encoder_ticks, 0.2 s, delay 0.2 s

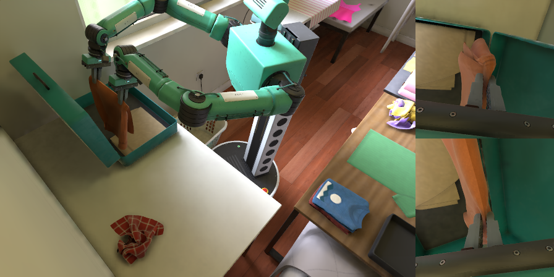R joints 113 33 -114 73 -72 67 -78, 771 -224 1116, 29 13 -95, 86 40 32, 7. L joints 101 4 -90 72 82 -94 1, 685 -51 1114, 28 13 -95, 87 40 31, 7. Torso joints 654. Base. Camera 690 845 1896, -27 -58 -77, -93 37 5
3332,2419,750,2880,1224,2810,1155,7,3193,2094,1019,2864,2978,979,2063,7,654,0,0,2048

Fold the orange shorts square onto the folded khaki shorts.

3323,2383,772,2813,1228,2807,1131,6,3207,2091,1019,2819,2957,982,2019,5,654,0,0,2048
